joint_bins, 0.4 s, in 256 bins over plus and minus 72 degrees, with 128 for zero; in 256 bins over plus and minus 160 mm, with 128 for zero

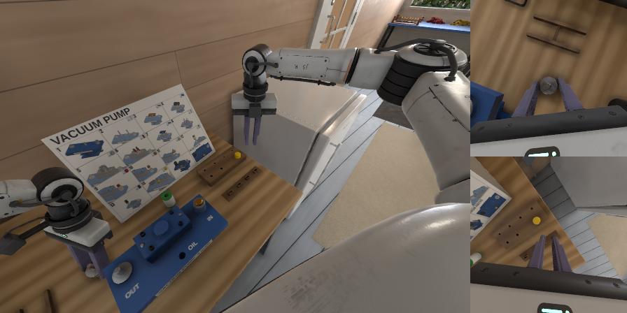R joints 99 44 -102 81 -83 85 60, 537 -279 918, 0 0 -100, -40 -92 0, 17. L joints 97 37 -123 100 -82 80 18, 384 250 798, -26 22 -94, 65 76 0, 47. Torso joints 342. Base. Camera 143 -34 1313, 63 -29 -72, -42 -91 0

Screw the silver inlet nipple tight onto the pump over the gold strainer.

128 128 128 128 128 128 128 34 130 128 129 129 129 130 128 58 128 128 128 128
